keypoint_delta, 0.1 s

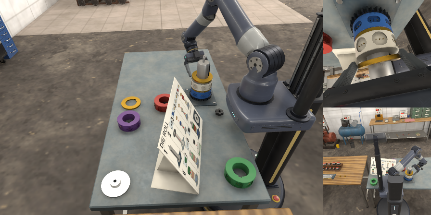R 193 662 1066, 24 65 -72, 94 1 33, 106. Base. Camera 815, -2 65 76, 100 4 0

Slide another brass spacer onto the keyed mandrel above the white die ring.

R502516496506498499495498494 B500500500
